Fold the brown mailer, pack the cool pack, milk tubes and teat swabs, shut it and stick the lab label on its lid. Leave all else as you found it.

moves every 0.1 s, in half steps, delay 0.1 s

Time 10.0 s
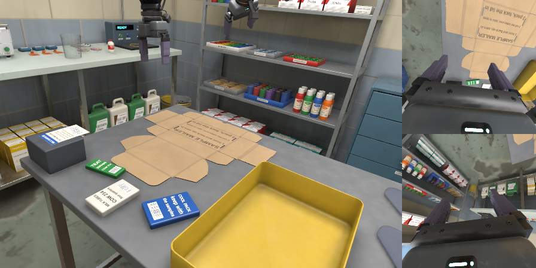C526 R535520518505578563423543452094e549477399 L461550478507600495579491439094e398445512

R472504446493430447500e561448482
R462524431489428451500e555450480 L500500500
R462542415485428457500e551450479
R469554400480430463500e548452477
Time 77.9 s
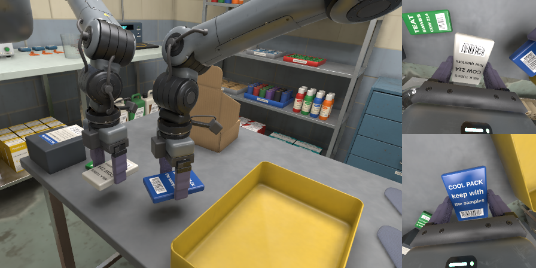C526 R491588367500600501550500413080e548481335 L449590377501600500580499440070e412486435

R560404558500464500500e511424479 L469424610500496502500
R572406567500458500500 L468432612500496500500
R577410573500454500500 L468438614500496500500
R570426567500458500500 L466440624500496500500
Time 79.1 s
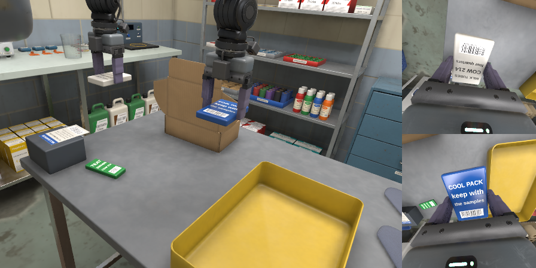C526 R515557390500600500585500447080e549462330 L432558441500600499585500447070e364461447

hold
hold
hold
B504500500
B513500500
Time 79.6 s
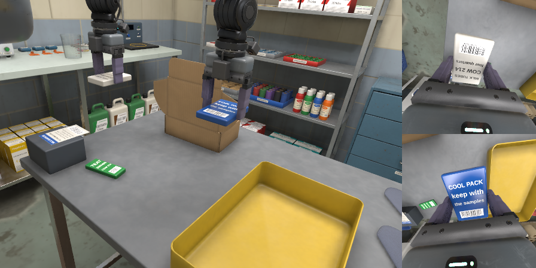C526 R515557389500600500585500447080e549462331 L432558441500600500585500447070e365461447

B525500500
B537500500
B548499500
B556499501
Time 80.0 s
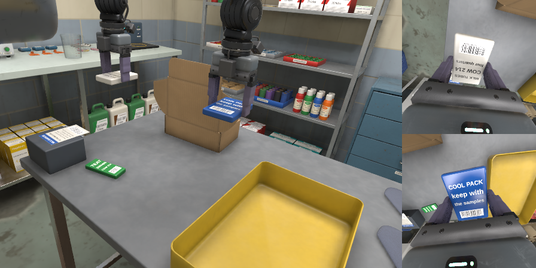C526 R520558397500600500585500447080e554462338 L437558449500600500585500447070e370461455

B561499501
B562499500
L500498500 B560499500
B556500501
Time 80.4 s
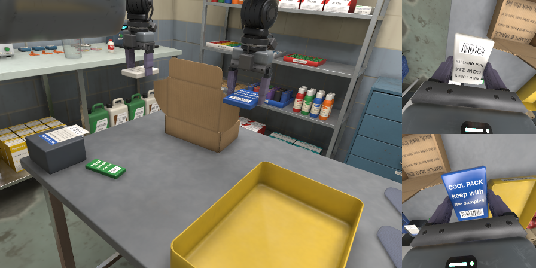C526 R536557423500600500585500447080e572462366 L453558474500600500585500447070e387461482

B549500501
B539500500
B527499500
B514499500
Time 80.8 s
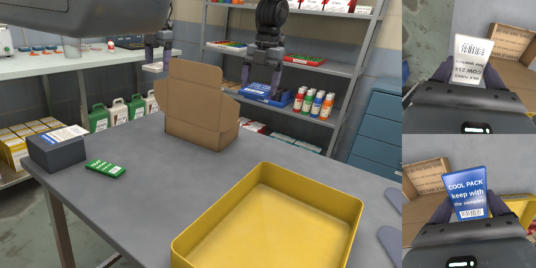C526 R547557440500600500585500447080e582462381 L464557491500600500585500447070e397461498

hold
hold
hold
hold
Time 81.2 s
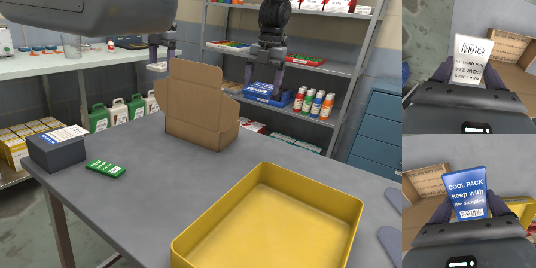C526 R548558441500600500585500447080e582462382 L465558492500600500585500447070e397461498

hold
hold
hold
R469510520
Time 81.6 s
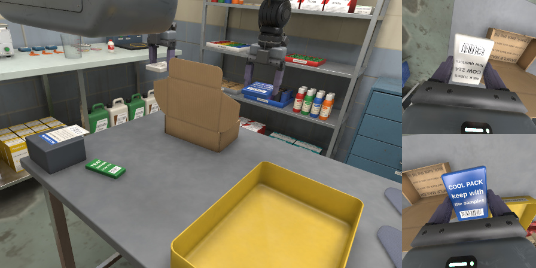C526 R548557441500600500585500447080e582462382 L465557492500600500585500447070e397461498

R437522540
R414536552
R410548556
R421562549
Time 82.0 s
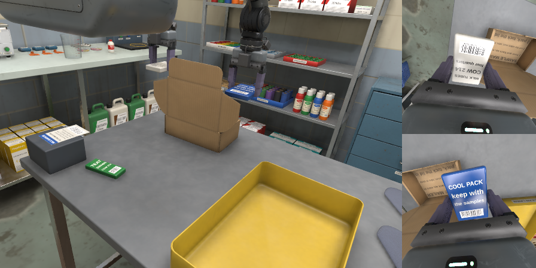C526 R534564450500600500585500447080e577465394 L465557493500600500585500447070e397461498

R433570540e448544565
R446580532e452548557
R456588527e453552545
R469588520e460556533
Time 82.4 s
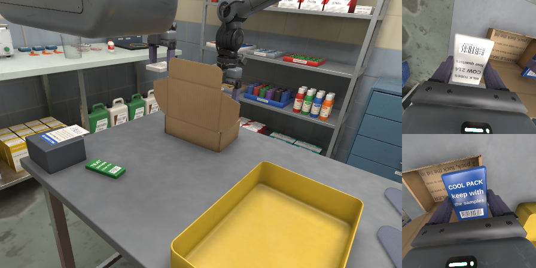C526 R520580459500600500585500447080e565475409 L465557492500600500585500447070e397461498

R481584513
R490580505
R494574504
R498564502
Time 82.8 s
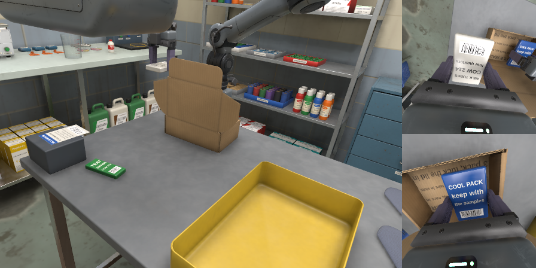C526 R516601461499600500585500447080e556490415 L465557492500600500585500447070e398460498

R500552500
R502538500
R502528500500500498510
R500516502500500500506
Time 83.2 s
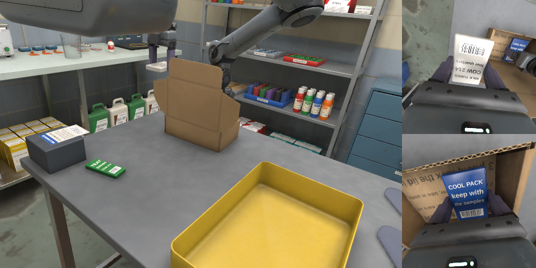C526 R516610461500600500585500447080e554495416 L465557492500600500585500447070e398460498

hold
hold
hold
hold
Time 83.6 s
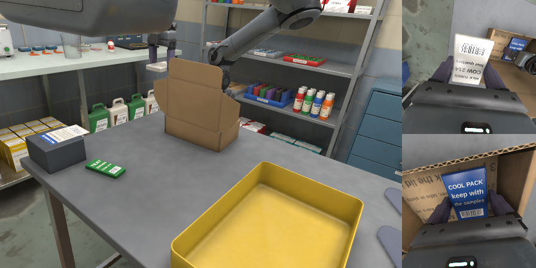C526 R516611462500600500585500447086e553497416 L465558492500600500585500447070e397460498

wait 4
R500500498
hold
hold
hold
R500484500
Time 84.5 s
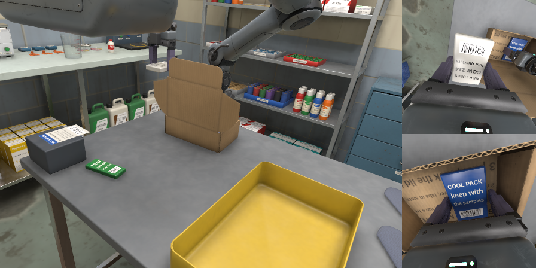C526 R516611461500600500585500447086e553497416 L465557492500600500585500447070e397460498

R500468500
R500454502
R500444502 L506502496
R500434500 L538514478
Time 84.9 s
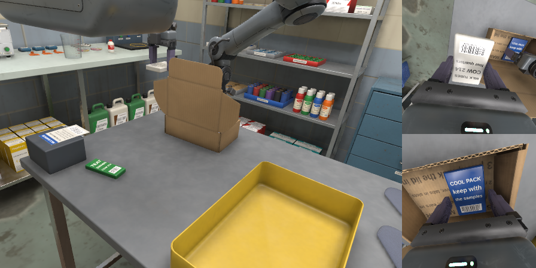C526 R516603461500600500585500447086e556491415 L465558492500600500585500447070e398461498

R502428500500500500508e516450497 L575530457
R506426496 L594546446
R508428495 L592562448
R517430489 L575580455
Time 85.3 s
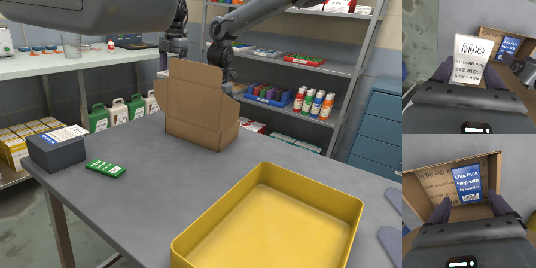C526 R516587461500600501585501447086e560481413 L481565483500600500585500447070e419467497

R533428482 L561592462
R548430473 L548598471
R554434468 L535598480e551560479
R556444466e542456449 L521596489e537556480
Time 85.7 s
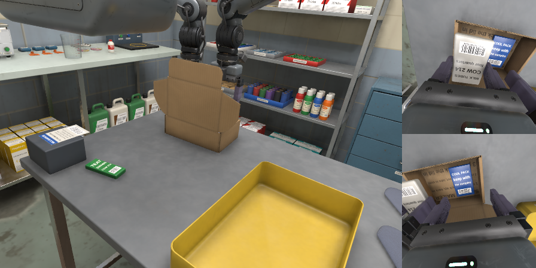C526 R524572456500600500585500447094e570471404 L493586475500600499585500447070e434481493

R559450464 L513590493e525556482
R569456460 L506578496e519550483
R577464455 L500566500
R569472458 L500546502
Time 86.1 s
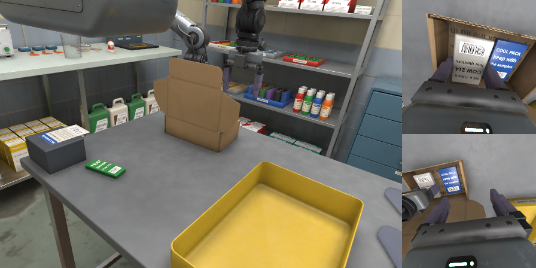C526 R538561448500600500585501447094e579464390 L496605474500600499585500447070e439492489

R552480469e519478455 L500532502500500500510
R529490486 L500516502500500500507
R510496497 L500506500
hold
